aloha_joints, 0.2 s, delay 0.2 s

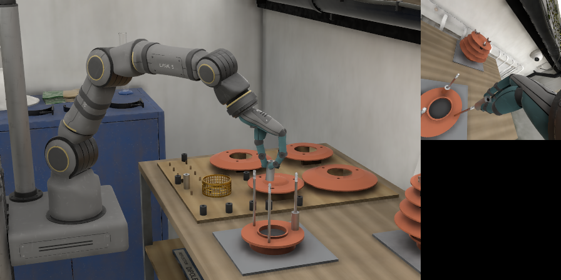R joints 42 24 -15 68 18 54 -20, 421 -411 212, 1 1 -100, 77 -64 0, 7, tips 12 30 106, 19 53 107, 3 45 104. Torso joints 473. Base. Camera -35 -1578 628, 26 92 -28, 96 -28 -1
[0.742, 0.417, -0.256, 1.178, 0.321, 0.945, -0.355, 0.08, 0.012, 0.030, 0.106, 0.019, 0.053, 0.107, 0.003, 0.045, 0.104, 0.473, 0.000, 0.000, 0.000]

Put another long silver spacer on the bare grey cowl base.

[0.802, 0.372, -0.215, 1.294, 0.444, 0.859, -0.437, 0.00, 0.012, 0.038, 0.103, 0.018, 0.048, 0.106, 0.003, 0.043, 0.103, 0.473, 0.000, 0.000, 0.000]
